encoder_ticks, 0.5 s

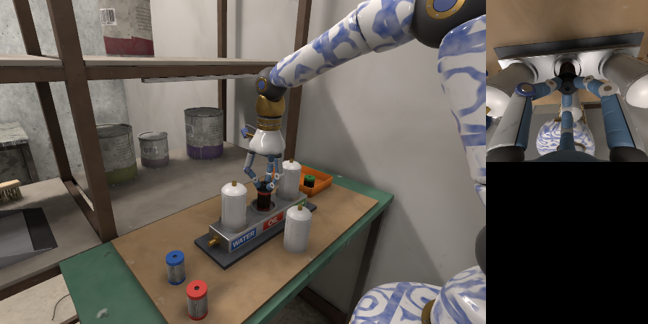R joints 15 25 13 95 -6 61 128, 530 -40 148, 0 0 -100, -61 -79 0, 20, tips 0 -17 147, 17 10 146, -15 9 146. Torso joints 472. Base. Camera 151 445 460, 64 -67 -38, -72 -70 3
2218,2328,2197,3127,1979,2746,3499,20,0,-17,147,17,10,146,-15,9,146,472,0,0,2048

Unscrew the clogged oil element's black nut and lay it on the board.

2342,2341,2355,3132,1908,2753,2838,5,0,0,138,-2,-3,134,3,-1,135,472,0,0,2048
